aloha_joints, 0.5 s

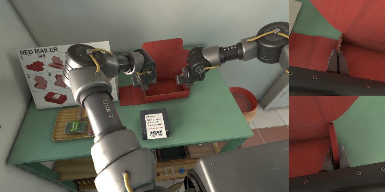R joints 93 -2 -117 77 -62 -25 -11, 651 -34 25, 56 -6 -83, 0 -100 8, 11. L joints 98 21 -122 91 -50 -23 -23, 663 186 40, 52 0 -85, -2 -100 -2, 2. Torso joints 681. Base. Camera 58 261 706, 62 -8 -78, -18 -98 -4
[1.714, 0.367, -2.132, 1.595, -0.864, -0.393, -0.406, 0.02, 1.617, -0.035, -2.042, 1.349, -1.088, -0.444, -0.192, 0.10, 0.681, 0.000, 0.000, 0.000]

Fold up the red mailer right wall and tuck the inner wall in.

[1.709, 0.353, -2.138, 1.574, -0.873, -0.378, -0.418, 0.00, 1.600, -0.064, -2.071, 1.344, -1.102, -0.529, -0.145, 0.05, 0.680, 0.000, 0.000, 0.000]
